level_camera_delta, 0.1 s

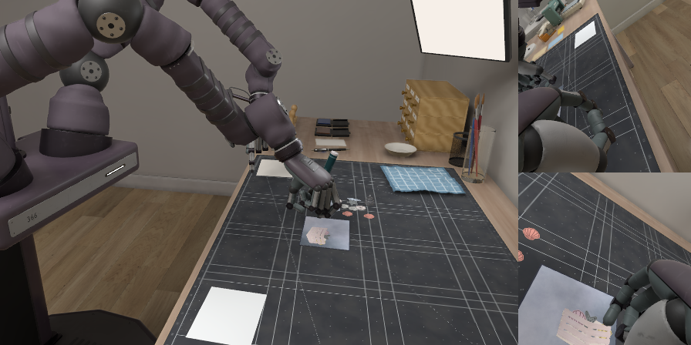R 122 462 895, -2 100 1, 91 3 -42, 13, tips 16 21 122, 16 63 123, 7 35 80, -9 32 70, -22 32 63. L -5 434 1189, 0 100 0, -2 0 100, 0, tips 32 -81 98, 22 -121 137, 5 -32 67, -9 -30 61, -22 -31 56. Camera 509, 1 37 93, 100 -2 0

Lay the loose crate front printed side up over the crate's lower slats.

R472466456500500500500t500500500i500500500m500500500r500500500l500500500 L500500500500500500500t500500499m500500500l500500500
